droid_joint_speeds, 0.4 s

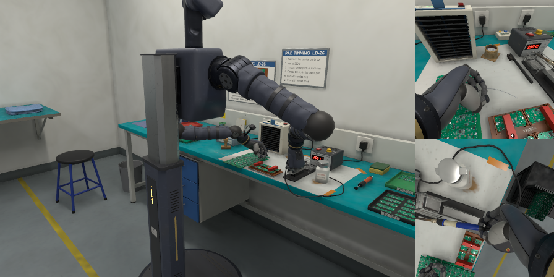R joints 24 63 -58 116 52 -59 153, 421 -223 78, 29 74 -61, -3 -63 -77, 1, tips 15 37 124, 24 56 126, 6 50 125, -10 43 56, -22 42 51. L joints 8 13 -37 93 5 -42 64, 510 3 28, 11 -58 -81, -98 -19 0, 0, tips 17 -42 107, 19 -51 108, 7 -45 62, -10 -43 56, -22 -42 51. Torso joints 757. Base. Camera -665 -1005 579, 59 76 -28, 79 -62 -1

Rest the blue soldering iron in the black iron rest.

[-0.08, -0.01, -0.03, 0.06, -0.26, 0.05, 0.47, 1.00, 0.000, 0.000, 0.000, 0.000, 0.000, 0.000, 0.000, 0.000, 0.000, 0.000, 0.000, 0.000, 0.000, 0.000, 0.000, 0.00, 0.00, 0.00, 0.01, 0.00, -0.01, 0.00, 1.00, 0.000, 0.000, 0.000, 0.000, 0.000, 0.000, 0.000, 0.000, 0.000, 0.000, 0.000, 0.000, 0.000, 0.000, 0.000, -0.003, 0.000, 0.000, 0.000]
